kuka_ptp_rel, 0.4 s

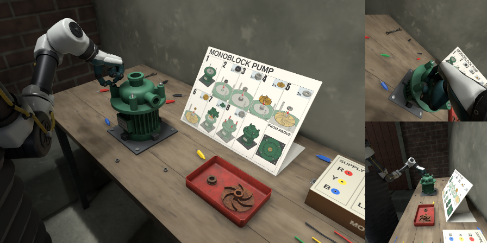R joints 19 -3 93 -35 -86 43, 503 -301 196, -1 -8 -100, 65 -76 6, 2, tips 18 35 106, 18 58 108, 7 45 63, -10 42 56, -22 41 51. Torso joints 443. Base. Camera -315 -439 592, 82 -9 -57, -12 -99 -1

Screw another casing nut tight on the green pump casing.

PTP_REL {A1 0.20, A2 -0.05, A3 0.04, A4 -0.18, A5 -0.24, A6 0.71}
GRIP(0.0)
SET_index({index_x 0.1, index_y -1.3, index_z -0.3})
SET_ring({ring_x -0.9, ring_y 1.3, ring_z -0.9})
